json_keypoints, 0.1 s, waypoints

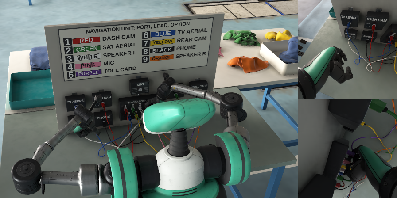R 660 -46 129, 34 76 -56, -6 -58 -82, 0, tips 14 37 105, 18 58 108, 7 46 63, -10 43 56, -22 41 51. L 458 246 191, 6 -48 -88, -78 -57 26, 12, tips 17 -28 106, 18 -66 108, 6 -44 74, -10 -40 66, -21 -39 59. Base. Camera -833 367 1272, 79 -23 -57, -25 -97 3
{"right": {"points": [619.2, -136.8, 196.0, 660.4, -40.1, 137.2, 659.3, -51.6, 120.9], "thumb": [14.3, 36.7, 104.7], "index": [18.5, 57.7, 108.0], "middle": [6.5, 45.6, 62.8], "ring": [-9.9, 42.9, 55.9], "little": [-21.9, 41.5, 50.9]}, "left": {"points": [451.0, 303.6, 296.4, 445.4, 237.6, 195.1, 470.3, 255.4, 187.1], "thumb": [17.4, -28.2, 106.0], "index": [17.8, -65.9, 107.8], "middle": [6.3, -43.7, 73.8], "ring": [-10.0, -40.2, 66.2], "little": [-21.1, -39.4, 59.5]}, "base": [0.0, 0.0, 0.000]}

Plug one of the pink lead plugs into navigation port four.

{"right": {"points": [625.9, -136.4, 198.3, 667.1, -39.5, 139.9, 666.2, -51.0, 123.6], "thumb": [20.0, 55.5, 93.6], "index": [22.7, 37.2, 94.1], "middle": [6.4, 45.4, 62.6], "ring": [-10.0, 42.9, 55.8], "little": [-21.5, 41.5, 51.1]}, "left": {"points": [452.9, 303.6, 295.5, 447.1, 238.2, 193.8, 471.4, 256.0, 185.8], "thumb": [17.4, -29.1, 106.0], "index": [17.0, -66.0, 107.3], "middle": [6.3, -43.7, 73.9], "ring": [-10.2, -39.8, 65.3], "little": [-20.8, -39.4, 59.7]}, "base": [-0.5, 0.0, 0.000]}
